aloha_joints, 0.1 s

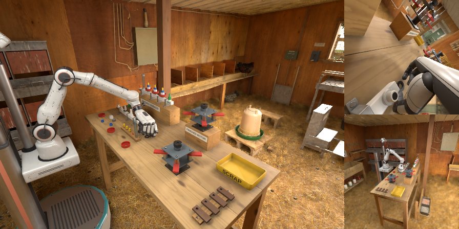R joints 14 22 99 -64 63 60, 604 -271 864, -19 -8 -98, 36 -93 0, 27, tips 23 33 155, 23 100 157, 9 62 105, -14 57 93, -30 55 84. Torso joints 402. Base. Camera 76 -1236 1522, 56 72 -41, 79 -61 0
[0.252, 0.391, 1.727, -1.109, 1.096, 1.050, 0.19, 0.023, 0.033, 0.155, 0.023, 0.100, 0.157, 0.009, 0.062, 0.105, -0.014, 0.057, 0.093, -0.030, 0.055, 0.084, 0.402, 0.000, 0.000, 0.000]

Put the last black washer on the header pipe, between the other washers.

[0.252, 0.393, 1.732, -1.112, 1.089, 1.060, 0.18, 0.023, 0.034, 0.156, 0.023, 0.098, 0.156, 0.009, 0.062, 0.104, -0.014, 0.058, 0.093, -0.030, 0.056, 0.083, 0.402, 0.000, 0.000, 0.000]
